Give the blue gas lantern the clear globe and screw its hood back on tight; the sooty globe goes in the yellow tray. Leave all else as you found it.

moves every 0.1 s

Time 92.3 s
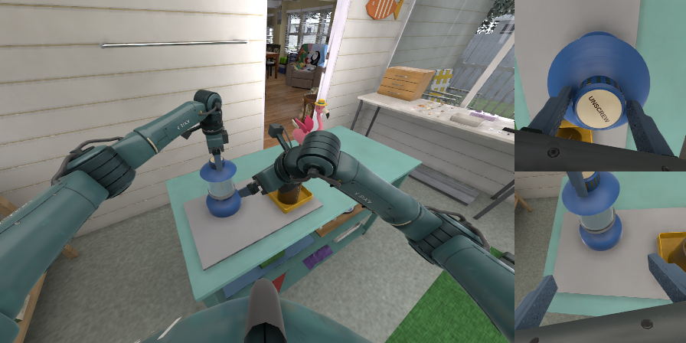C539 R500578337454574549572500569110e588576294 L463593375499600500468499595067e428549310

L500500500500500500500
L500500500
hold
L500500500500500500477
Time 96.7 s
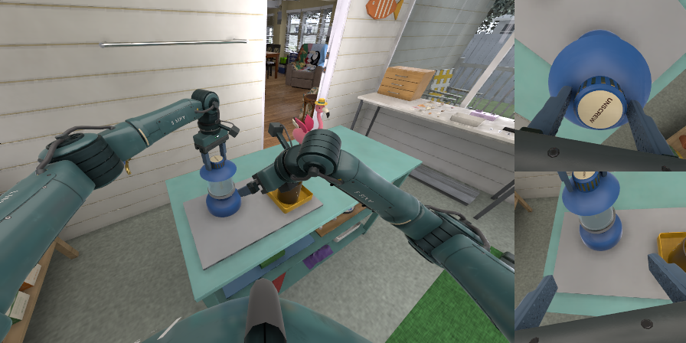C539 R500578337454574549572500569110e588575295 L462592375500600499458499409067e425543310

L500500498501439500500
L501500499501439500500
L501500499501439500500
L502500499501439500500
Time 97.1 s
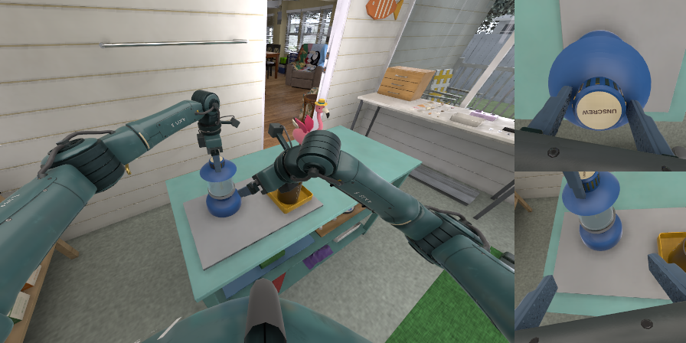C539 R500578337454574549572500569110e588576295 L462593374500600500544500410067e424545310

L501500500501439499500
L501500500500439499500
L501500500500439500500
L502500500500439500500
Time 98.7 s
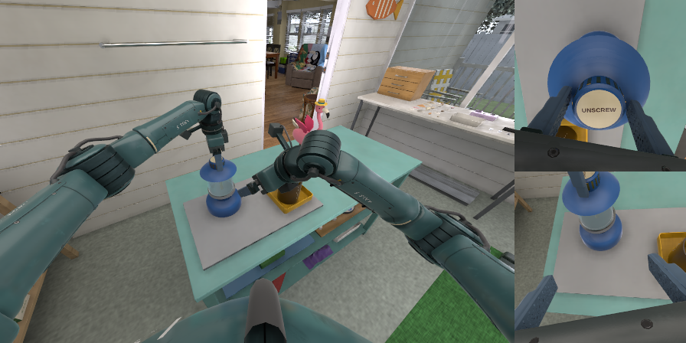C539 R500578337454574549572500569110e588576295 L463593375499600500462500592067e427548310

L500500500
hold
L500500500500500500477
hold
hold
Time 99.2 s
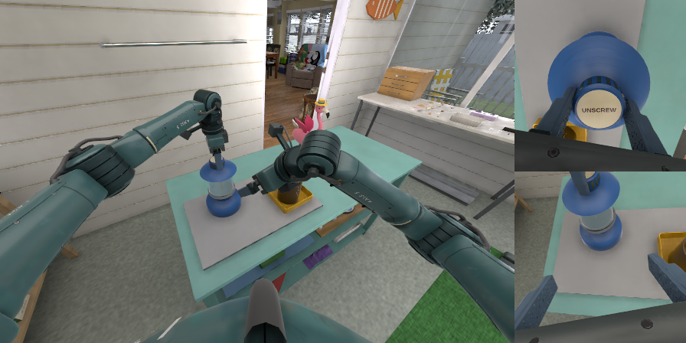C539 R500578337454574549572500569110e588576295 L463593375500600500462500592053e427548310

hold
hold
hold
L499500502501503500500
L499501502501514500500
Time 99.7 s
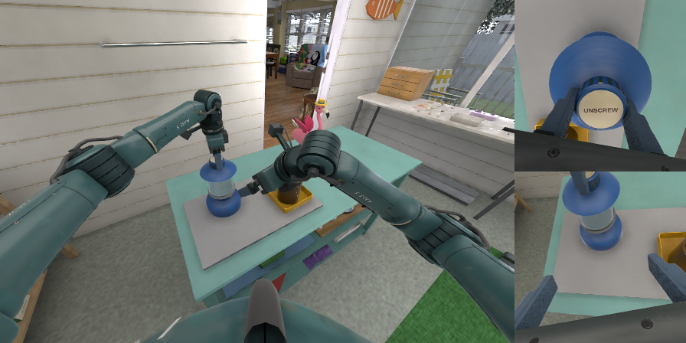C539 R500578337454574549572500569110e588576295 L463593375500600500465500594052e427548310

L500501501500527500500
L500501501500541500500e500502500
L500502501500550500500
L500502501500554500500
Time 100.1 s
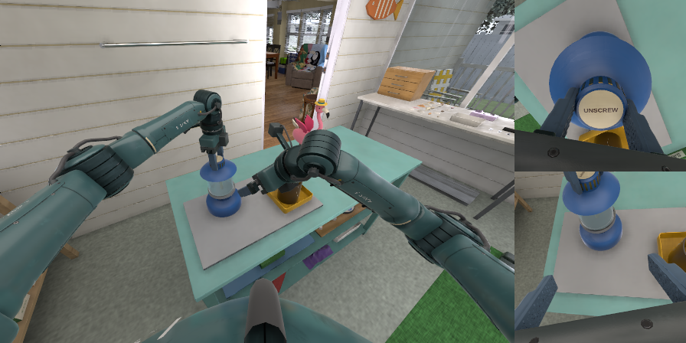C539 R500578337454574549572500569110e588575295 L463593375500600500525500597052e427549310

L500502501500555500500
L500502501500555500500
L500502500500555500500
L500502500500555501500
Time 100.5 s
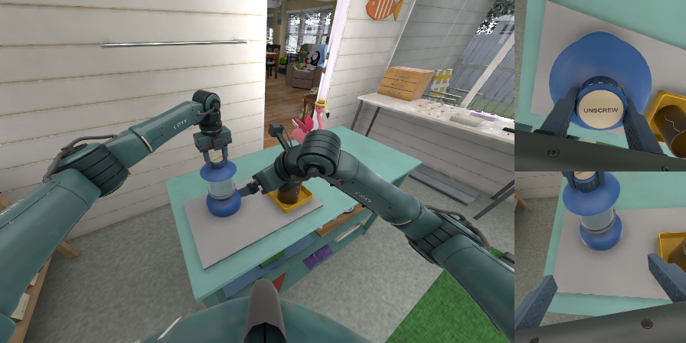C539 R500578337454574549572500569110e588575295 L463593374500600501586499550052e425548310

L500502501499555501500
L500502501499556501500
L500502500499556501500
L500502500499555501500
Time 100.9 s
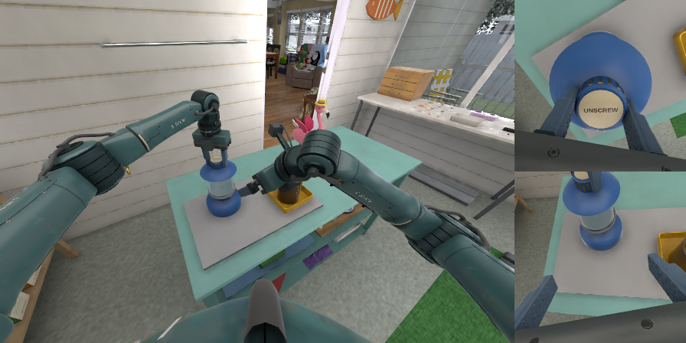C539 R500578337454574549572500569110e588575295 L462593374501600501596499474052e424546310

L500503500499555501500
L500503500500555501500
L500504500500556501500
L500505500500556501500
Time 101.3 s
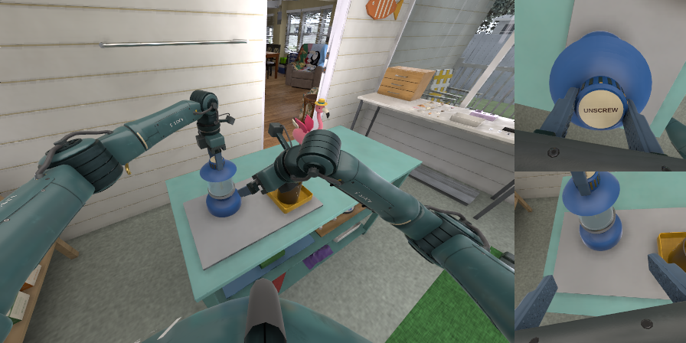C539 R500578337454574549572500569110e588575295 L462593374502600500549499413052e423545309

L500505500500555501500
L500506500500555501500
L500507500500555501500
L500507500500551501500
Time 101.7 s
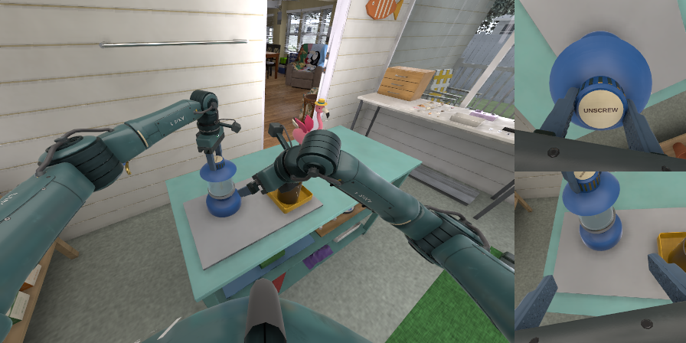C539 R500578337454574549572500569110e588575295 L462593375502600500473500404052e424544310

L500508500500546502500
L500508500500539501500
L499508500500532501500
L499508500499526501500
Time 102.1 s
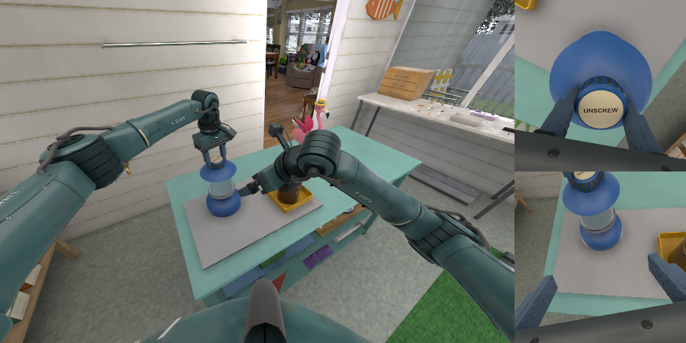C539 R500578337453574549572500569110e588575295 L462593375501600500429500430052e425543310

L499508500499522501500
L499508499499518501500
L499508499499516501500
L499508499499514501500
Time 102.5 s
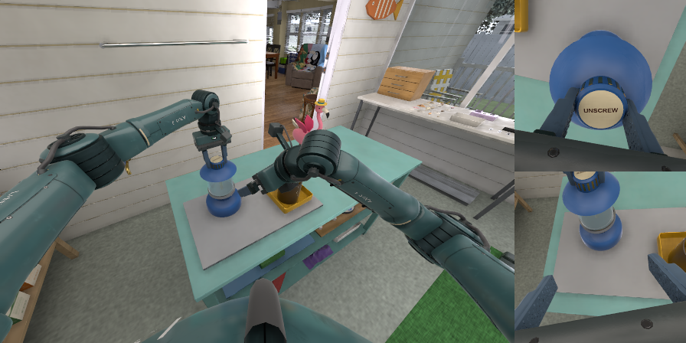C539 R500578337454574549572500569110e588575295 L462593375501600500414501449052e425543310

L499508500499512501500
L499508500499510501500
L499508499500509501500
hold
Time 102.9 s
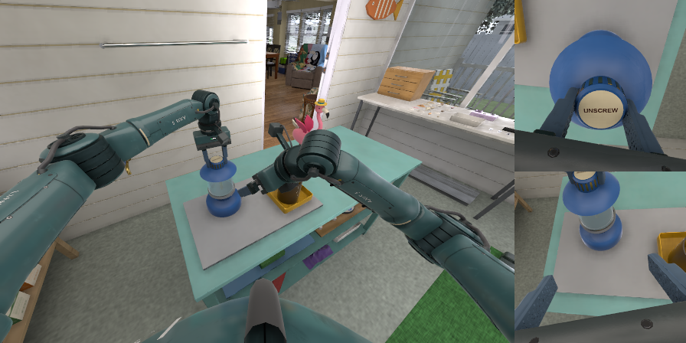C539 R500578337454574549572500569110e588575295 L462593375501600500409501460052e425543310

L498508499499503501500
hold
hold
L499508499499504501500
L499508499499505501500
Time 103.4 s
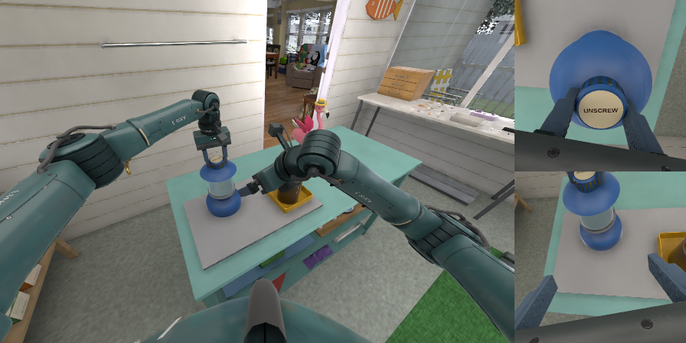C539 R500578337453574549572500569110e588575295 L462593375501600500408501461052e425543310

L499508499499506501500
L499508499499508501500
hold
L499507499
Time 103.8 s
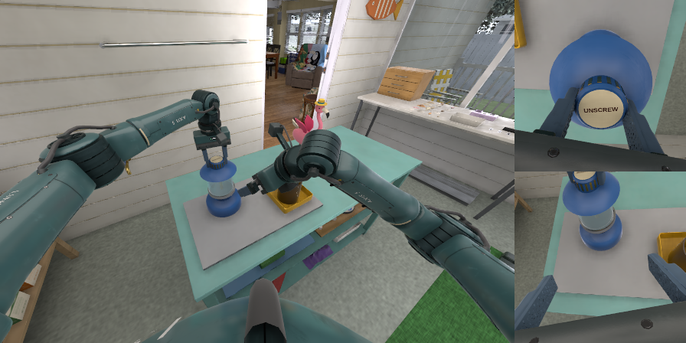C539 R500578337453574549572500569110e588575295 L462593376501600500407501464052e425543310

hold
hold
L499504499
L499501499499505501523
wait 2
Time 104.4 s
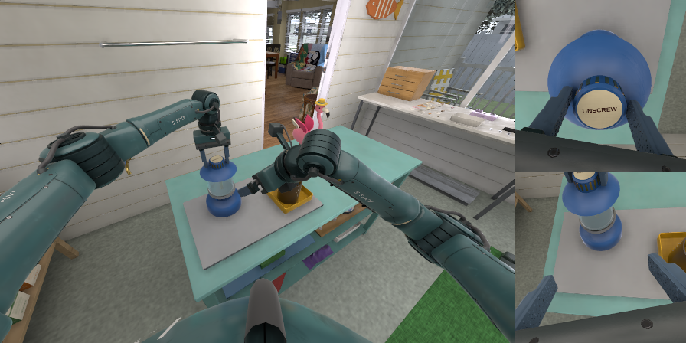C539 R500578337454574549572500569110e588575295 L462593375500600499406500467070e425542310

hold
hold
hold
L500498500500500500515
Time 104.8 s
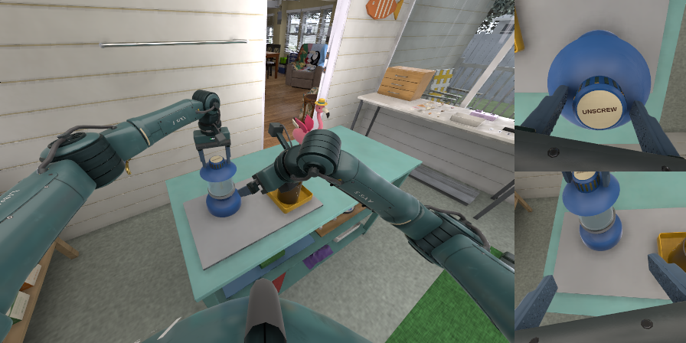C539 R500578337454574549572500569110e588575295 L462593375500600499405500468075e425542310

L500487500
L499474499501500500535
L494463495504500500500
L488460491508500499500
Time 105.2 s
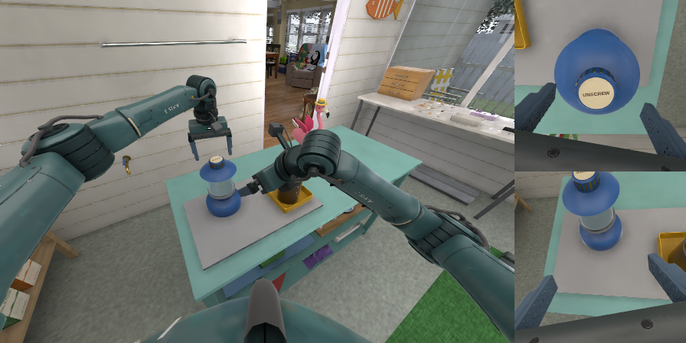C539 R500578337453574548572500569110e588575295 L460581374500600503405501468106e423538309

L481468486512500498500
Re500500500 L475480482516500497500e445504476
L473487479518500497500
L473488479518500497500
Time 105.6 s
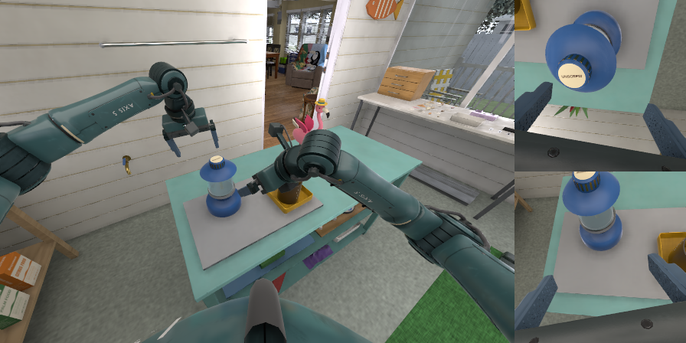C539 R500578337453574548572500570110e588575295 L450572366503596527406512469110e402538300

L476487479517500497500
L478488481516501497500
L483491485512501498500
L488494490508500499500
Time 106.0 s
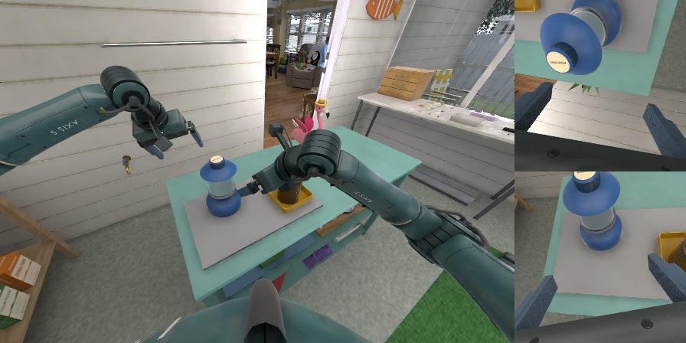C539 R500578337453574549572500569110e588575295 L442567359506588547406521473110e386539286

L494497495504500500500
L498499499
L500500500500500500500
hold
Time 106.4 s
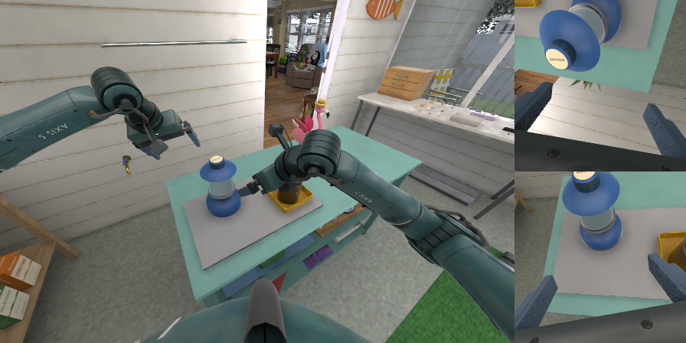C539 R500578337454574549572500569110e588575295 L440567358506587549406522473110e383539283

hold
hold
hold
hold
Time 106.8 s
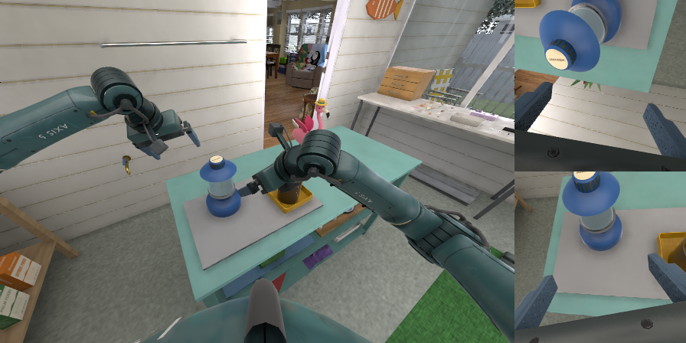C539 R500578337454574549572500569110e588575295 L440567358506587549406521473110e383539283

hold
hold
hold
hold
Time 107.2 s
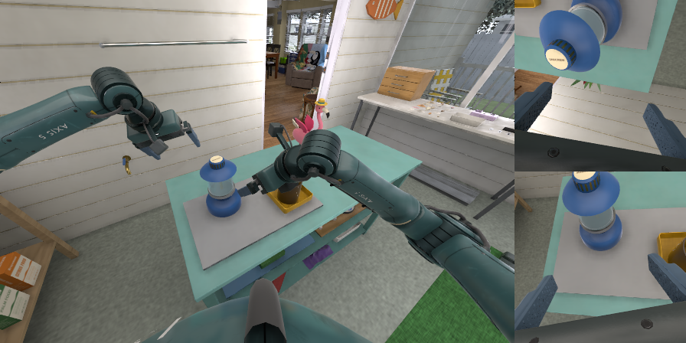C539 R500578337454574549572500569110e588575295 L440567358506587549406521473110e383539283

done
